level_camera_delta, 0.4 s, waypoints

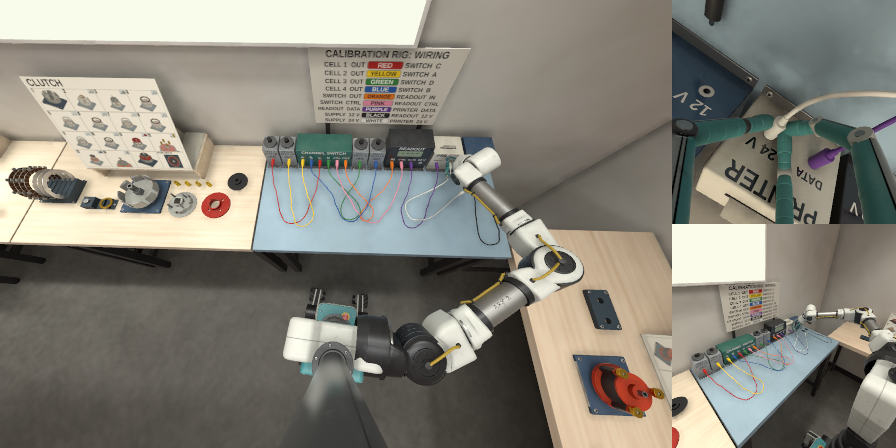R 511 868 614, 9 84 54, -99 11 0, 5, tips 0 -18 197, 3 4 198, -4 3 198. Base. Camera 916, -1 93 36, 100 1 0

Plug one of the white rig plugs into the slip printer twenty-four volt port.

R498499497500500500547t500533486i461475474m539476474 B500500500
